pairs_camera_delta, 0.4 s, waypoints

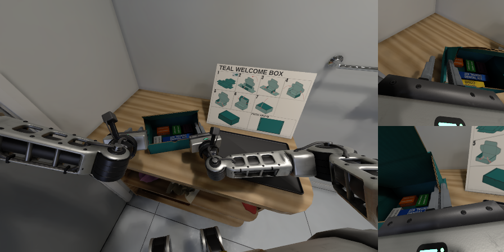R 38 -2 545, -21 -63 75, 98 -17 13, 2. L -197 17 467, -16 -29 94, 99 -9 14, 29. Base. Head -8 46. Camera 492, 0 -70 -72

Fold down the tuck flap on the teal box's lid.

R: position x=+1 y=+0 z=+1 rotation rx=-0.5 ry=+0.1 rz=-0.2 grip=-2 | L: position x=-24 y=-46 z=-31 rotation rx=-20.2 ry=+5.4 rz=+17.7 grip=+18 | base forward=+0 left=+0 turn_left=+0.0 | head pan=-0.1 tilt=-0.1
